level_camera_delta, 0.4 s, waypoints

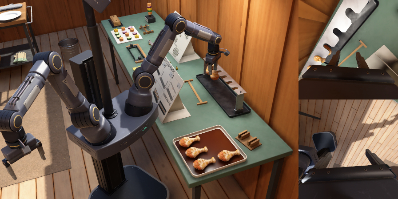R -518 850 782, 0 100 0, -68 0 -73, 110. L 317 1040 1672, 2 100 2, -62 3 -78, 50. Base. Camera 1247, -5 59 80, 100 8 0

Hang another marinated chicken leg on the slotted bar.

R500500500500500500500 L457536365506461497500
